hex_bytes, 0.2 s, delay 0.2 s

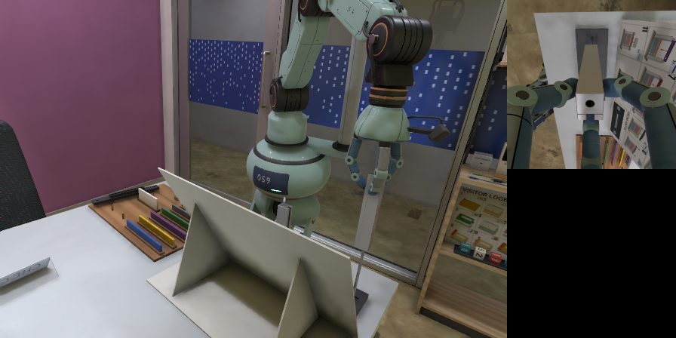R 237 209 530, 3 100 -1, -93 2 -35, 16, tips 0 -20 146, 15 8 145, -10 5 144. Base. Camera 491, 2 34 94, 100 -7 0

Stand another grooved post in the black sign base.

7E880899E800800800FE2800800800800800800800800800800800800
